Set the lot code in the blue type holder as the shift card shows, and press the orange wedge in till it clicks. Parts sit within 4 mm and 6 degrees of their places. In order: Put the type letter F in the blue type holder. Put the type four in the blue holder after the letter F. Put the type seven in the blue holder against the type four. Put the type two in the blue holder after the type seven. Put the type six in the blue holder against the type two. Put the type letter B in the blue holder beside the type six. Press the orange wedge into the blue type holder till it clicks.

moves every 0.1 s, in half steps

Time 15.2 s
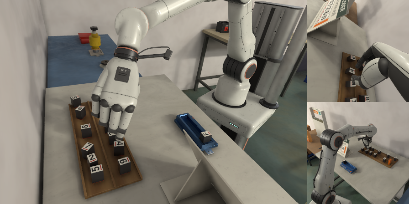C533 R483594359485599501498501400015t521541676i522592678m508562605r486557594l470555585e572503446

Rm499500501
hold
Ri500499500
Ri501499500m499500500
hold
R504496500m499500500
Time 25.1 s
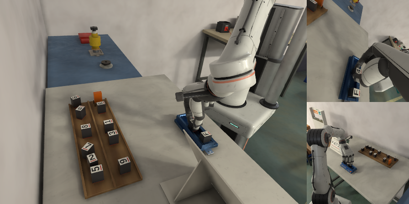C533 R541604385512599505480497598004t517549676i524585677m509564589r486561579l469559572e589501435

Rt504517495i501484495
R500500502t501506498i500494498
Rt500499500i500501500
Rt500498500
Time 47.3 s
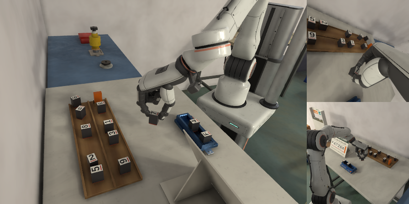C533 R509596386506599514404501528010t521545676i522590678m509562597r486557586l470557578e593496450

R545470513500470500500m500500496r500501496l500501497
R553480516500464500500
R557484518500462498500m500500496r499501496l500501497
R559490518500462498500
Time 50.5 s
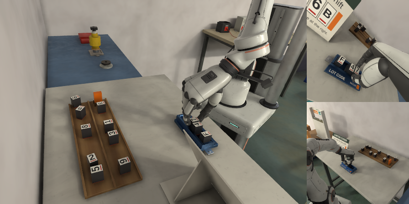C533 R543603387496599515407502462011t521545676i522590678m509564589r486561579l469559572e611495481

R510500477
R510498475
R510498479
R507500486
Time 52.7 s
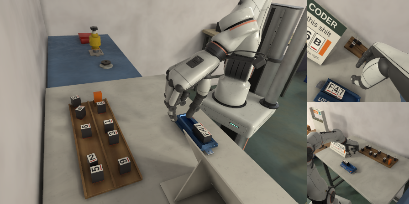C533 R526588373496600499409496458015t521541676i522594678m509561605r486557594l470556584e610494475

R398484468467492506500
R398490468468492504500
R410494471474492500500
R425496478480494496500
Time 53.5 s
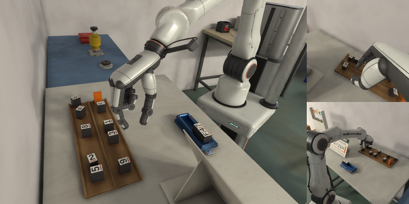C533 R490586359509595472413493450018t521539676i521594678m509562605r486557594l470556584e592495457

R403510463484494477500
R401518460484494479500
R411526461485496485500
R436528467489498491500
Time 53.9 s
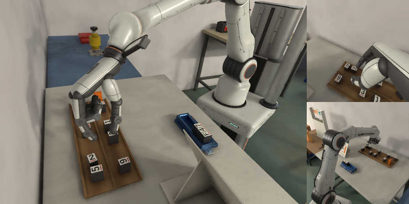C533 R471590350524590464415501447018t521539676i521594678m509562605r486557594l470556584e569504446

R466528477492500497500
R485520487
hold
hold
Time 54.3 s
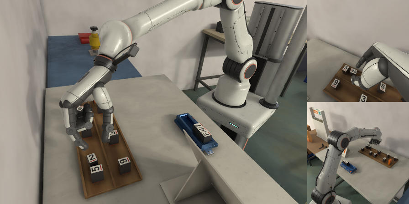C533 R467593347525589462416501447018t521539676i521594678m509562605r486557594l470556584e563508443

hold
hold
hold
R504498502
hold
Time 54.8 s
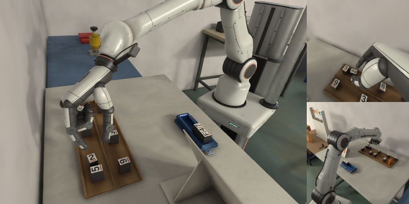C533 R468593347524589462415500447018t521539676i521594678m509562605r486557594l470556584e563508443

hold
hold
R497506492
R493514481
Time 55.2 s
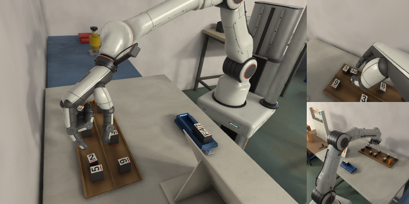C533 R467594346524589462415500447018t521539676i521594678m509562605r486557594l470556584e563508443

R492524477
R494530479500498500500
R495530488
R498526496
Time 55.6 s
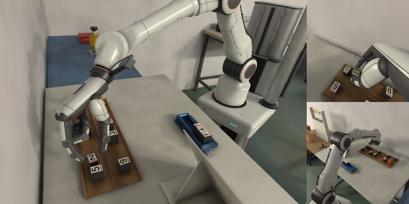C533 R466600342525589462416501446018t521539676i521594678m509562605r486557594l470556584e559512439

R502522500
R502522502t500502500i500498500
R502514502t500507500i501493500
Rt500511500i501489500
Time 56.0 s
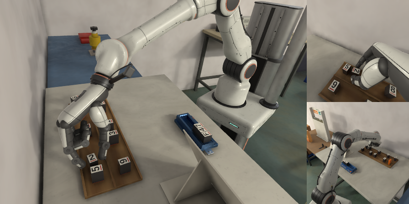C533 R466605342525589462416501446017t521540676i521594678m509562605r486557594l470556584e558513439

Rt500503500i500495500
Rt500505499i500494499m500500499r500501499l501500499
Rt501513496i502487495m500500496r500500496l501501497
R500496500t503523492i504479492m500499495l501501496
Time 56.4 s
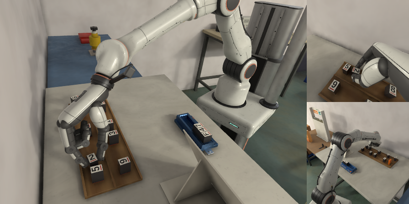C533 R466605342525589462416500446007t521546676i522586678m509562605r486557593l470556584e558513439

R500480500t503523492i504479492m500500495r500500496
R504464502m500500495r500500496l501501497
R511446509500498500500t502522493m500500495r500500496l500501497
R523438518500494500500m500500496r499500496l500501497
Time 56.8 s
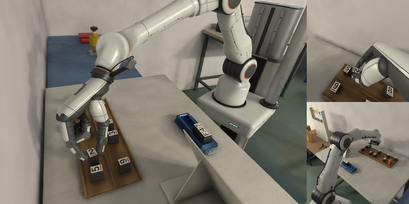C533 R467598343525589462416500446004t521548676i523585677m509562597r486557587l470557579e560511440

R540442529498482502500m500500496r499501496l500501497
R557460540498468502500m500500496r500501496l500501497
R563474545496462504500t503522493m500500496r500501496l500501497
R561480543494462504500m500501496r500501497l500501497
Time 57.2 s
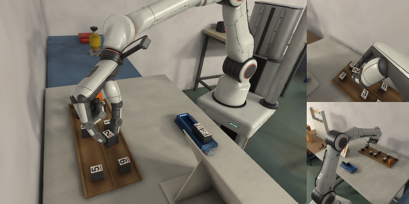C533 R477589350529589466428497431004t521548676i523585677m510562592r486558582l469559575e566505446

R561486543494462504500
R561490545494460504500m500502498r499502498
R563492545492460501500
R563494545494460500500
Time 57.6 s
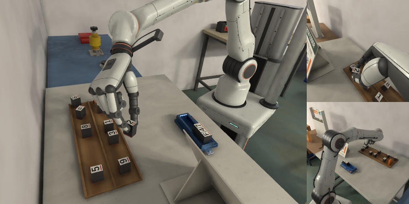C533 R491587360534589470450490414005t521548676i523585677m510564589r486559580l469559573e570502451

R561498543496460500500r500502499
R563500543498460498500
R563500543500460496500
R563500543504460496500
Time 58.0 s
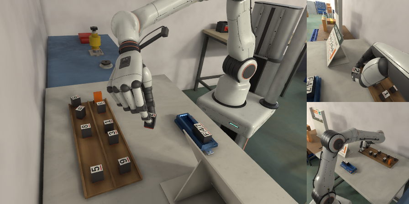C533 R503587368539589478473488404005t521548676i523585677m510564589r486561579l469559573e572501453

R563502543506460496500
R563504541508458497500
R563508539510460497500
R563510539510460497500
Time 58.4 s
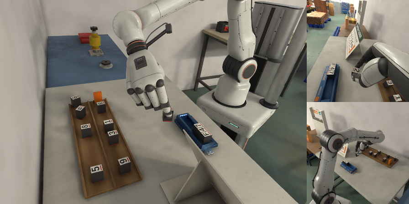C533 R516587378544590494502492400005t521548676i523585677m510564589r486561579l469559573e573501453

R565510539510460497500
R565512539508460499500
R565518541506464498500
R563524541504470498500
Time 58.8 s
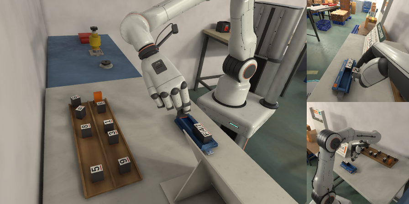C533 R532591388542590513532498405005t521548676i523585677m510564589r486561579l469559573e576500453

R548528532504482498500
R529528520502492498500
R513518509
hold
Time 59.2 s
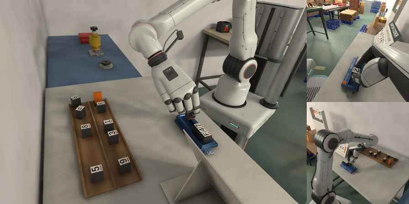C533 R539596393541590517540500408005t521548676i523585677m510564589r486561579l469559573e578499453

hold
R502500502t504522493
R502502502
R500512504504504500500
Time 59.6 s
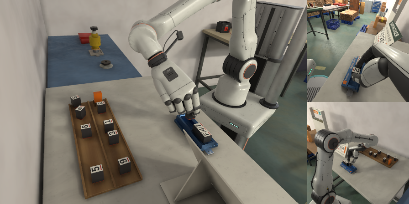C533 R539596393541589518540500408005t522548676i523585677m510564589r486561579l469559573e578499453

R500522506506508500500
R502524504
R502520502500502502500
R500518500
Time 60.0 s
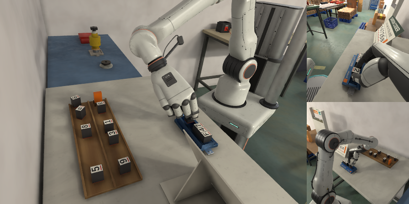C533 R539601394542589519537502407005t522548676i523585677m510564589r486561579l469559573e577499453

R502516502
R502512502
R502508502
hold
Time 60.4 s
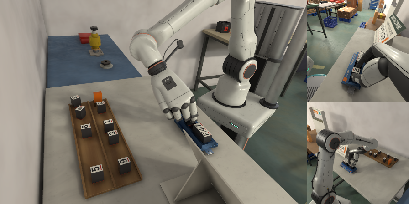C533 R539604394541589519537502407005t522548676i523585677m510564589r486561579l469559573e576500452

hold
hold
R502500500t502511497i501489497
R502502500t499500500i500499500
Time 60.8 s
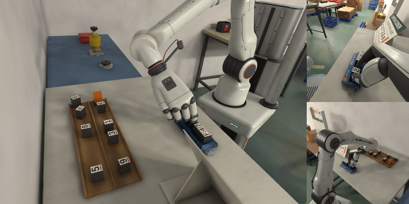C533 R539605394541589518537502407005t522548676i523585677m510564589r486561579l469559573e576500452

Rt500499500i500501500
Rt500499500i500502500
Rt500499500i500502500
R500498502t500498500i500503500
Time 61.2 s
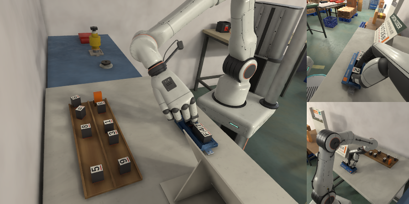C533 R539605394541589519537502407009t521545676i523588678m510564589r486561579l469559573e576500452

R500480502t500497500
R498462502m500500501r500500501l500500501
R490456505t500497500i499502500m500499507r500499502l500500504
R473462508500502502500t500496500i499504500m499497510r500497509l501497507
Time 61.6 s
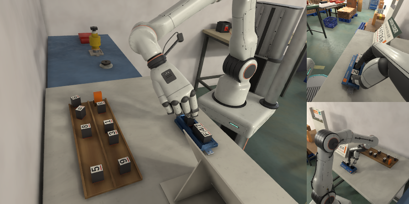C533 R538599394541589518537502407013t521542676i523590678m510564591r486561581l469559574e578499454

R449468514496510506500t500492500i499508500m499498510r500498506l501498504
R428474523491518511500m499501506r500496506l501497506
R422480526487524515500m500502505r500498505l501498504
R426484524483528517500m500500503l501498504
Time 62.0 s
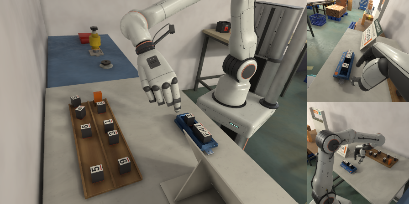C533 R521593398535594505523497403024t521535676i522598678m509563602r486556590l470555582e577499457

R430488525481530519500m500500503r500500503l501500503
R434490525480528521500m500500502r500501502
R436492523482528523500m500500502r500501502
R436494521484530523500r500501502
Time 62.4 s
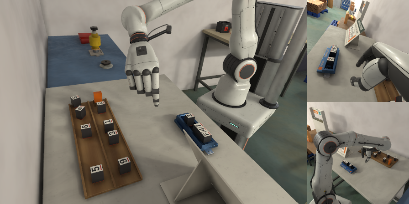C533 R506591402520597486502485401024t521534676i522598678m509562605r486557593l470556584e580497462

R436494521486530523500
R436494521488530523500
R434496519492532523500
R435496517498534524500
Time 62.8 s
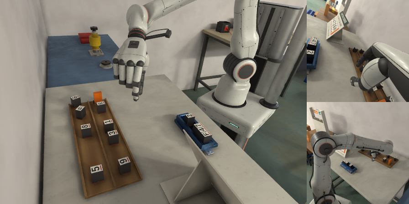C533 R490590405501597476482477404024t521534676i522598678m509562605r486557594l470556584e584496465

R435498515502534524500
R433496515506534525500
R433498513512534523500
R433498511517532519500
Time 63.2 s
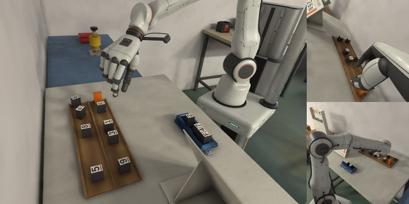C533 R474590409482597484463478410024t521534676i522598678m509562605r486557594l470556584e588495465

R433498509519532517500
R431500509521532518500
R433502509523530516500
R431502509523530516500
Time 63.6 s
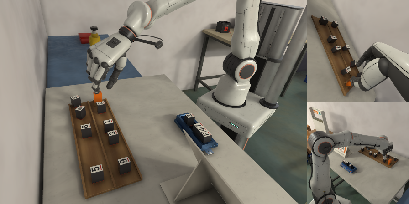C533 R458590412471596505444487418024t521534676i522598678m509562605r486557594l470556584e586496463

R437502505519528515500
R448500504515522515500
R446502504513520513500
R437506505511518513500
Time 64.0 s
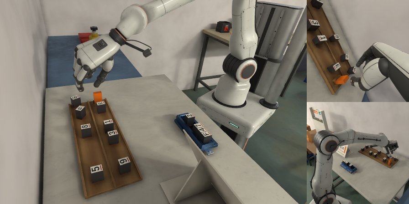C533 R445591415466592520432490427024t521534676i522598678m509562605r486557594l470556584e580498459

R437512505509514511500
R450518504505508508500
R470516502
hold
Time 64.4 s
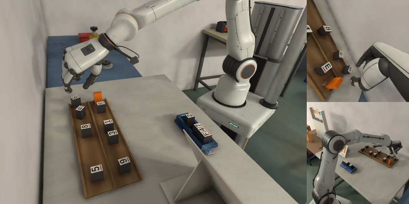C533 R435594416464590525428490431024t521534676i522598678m509562605r486557594l470556584e571501456

R500500500
hold
hold
R494510494500502500500
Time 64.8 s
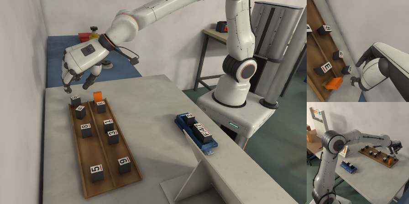C533 R435594415463589525429490431024t521534676i522598678m509562605r486557594l470556584e571501456

R487522487
R487532487
R492532493
R498530498500500502500
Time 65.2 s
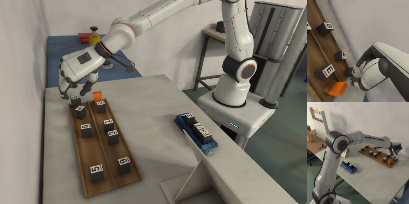C533 R432601413464590525428490431024t521534676i522598678m509562605r486557594l470556584e566504454

R502526500t500501500
R504514500t500507500i499494500
R502504502t500511500i500490500
Ri500490500
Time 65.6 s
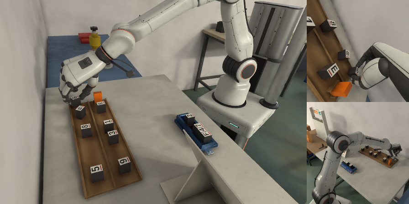C533 R432604413463589525428490431013t521542676i522592678m509562605r486557594l470556584e565504454

Rt500501500i500498500
R502498500t501508498i501491498m500500497r500500497l500500498
R502496500t502517495i503483494m500500495r500500496l501500496
R502482500t502522493i503478492r500500496
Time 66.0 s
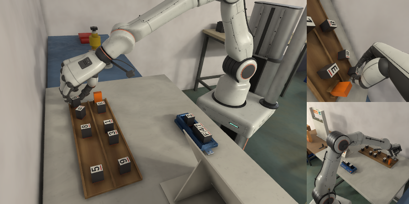C533 R432604413463589525428490431011t521543676i522589677m509562601r486557591l470556582e565504454

R504464500t502522493i503480493m500500495r500500496l501501496
R512442499t502524493i503479493m500500496r500500496l501501496
R526430498m500500496r500500496
R557434494500504500500m500500496r499501496l500501497
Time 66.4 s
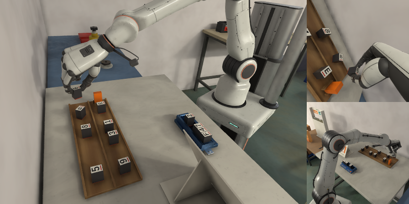C533 R436592413463589525428489432010t521544676i522589677m509562597r487557586l471557577e571501455

R583446492500508500500m500500496r499501496l500501497
R599460489502510498500m500500496r499501496l500501497
R605472488502512498500m500500496r500501497l500501497
R607482488502512498500
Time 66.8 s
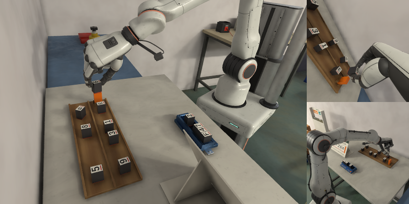C533 R457584410464589528423489437010t521544676i522589677m509562591r486558581l469558574e589495459

R607488488500512498500m500501497r500502498l500501498
R609494488500512498500
R609498486502512498500
R609500486502512496500r499502499
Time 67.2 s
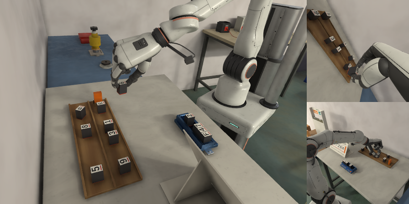C533 R481583407466589531418488444011t521544676i522589677m509563589r486560580l469559572e605494467

R607504488502512496500
R607508488500512496500
R607510486500512496500
R607512486502512496500
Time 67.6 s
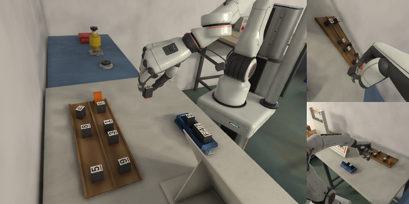C533 R501584405468589533414488450011t521544676i522589677m509563589r485561579l469559572e614495477

R607518486502512496500
R605524486502512496500
R603528486500510496500
R591534487500508494500
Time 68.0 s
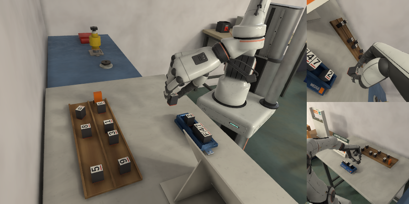C533 R524588402471589535411488457011t521544676i522589677m509563589r485561579l469559572e614496485

R579540488502508494500
R553540490
R529536494
R512520499
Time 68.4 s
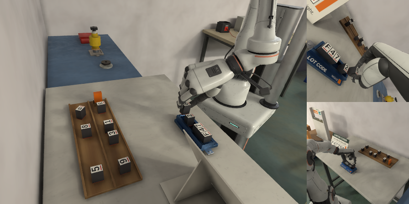C533 R537597400473589537409489460011t521544676i522589677m509563589r485561579l469559572e610495483

R504508500
hold
hold
hold
hold
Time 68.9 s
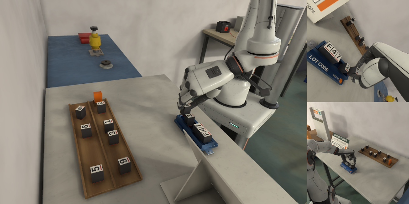C533 R537597400474589537409490460011t521544676i522589677m509563589r485561579l469559572e610495482

hold
R498500500
hold
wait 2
R502504498500504498500
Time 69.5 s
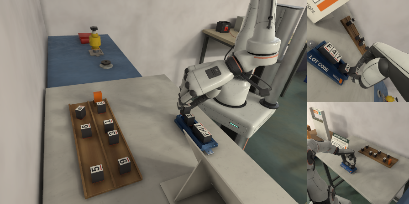C533 R537597400475589537409491460011t521544676i522589677m509563589r485561579l469559572e610495482

R502510494500506496500
R502514494500506496500
R500516496
R500516498
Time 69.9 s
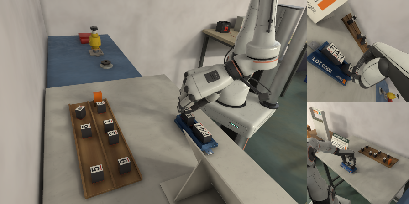C533 R538601399478590538407493463011t521544676i522589677m509563589r485561579l469559572e609494478

R502516498
R505512490
R507506483498498500500
R510502479
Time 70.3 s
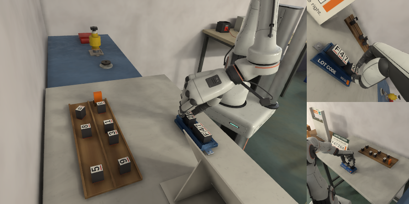C533 R539603396478590538408492463011t521544676i522589677m509563589r485561579l469559572e608494475

R510500479
R510500477
R510498479
R507502486
